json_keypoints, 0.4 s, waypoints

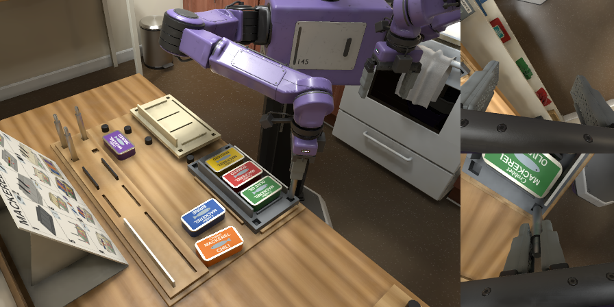R 494 -129 126, 0 0 -100, -99 13 0, 15. L 346 96 258, 0 0 -100, 0 100 0, 94. Base. Camera 1132 -341 757, -74 6 -67, 4 100 4
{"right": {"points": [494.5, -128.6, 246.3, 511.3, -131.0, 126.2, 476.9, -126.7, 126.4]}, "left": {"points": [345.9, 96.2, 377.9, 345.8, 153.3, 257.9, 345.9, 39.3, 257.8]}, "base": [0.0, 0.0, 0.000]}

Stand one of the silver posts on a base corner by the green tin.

{"right": {"points": [494.5, -128.2, 243.5, 504.5, -129.5, 123.5, 484.7, -127.0, 123.5]}, "left": {"points": [345.7, 96.5, 377.8, 345.7, 153.5, 257.8, 345.7, 39.5, 257.8]}, "base": [0.0, 0.0, 0.001]}
